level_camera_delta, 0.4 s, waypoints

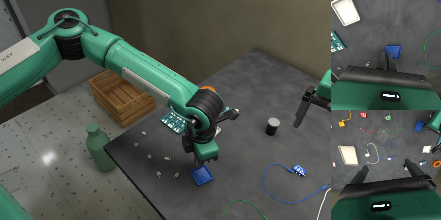R 291 424 314, 0 100 0, -78 0 62, 110. L 62 653 409, 0 100 0, 30 0 -95, 8. Camera 1497, -3 73 68, 100 5 0

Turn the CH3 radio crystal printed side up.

R500500500500500500500 L479501494500473500521
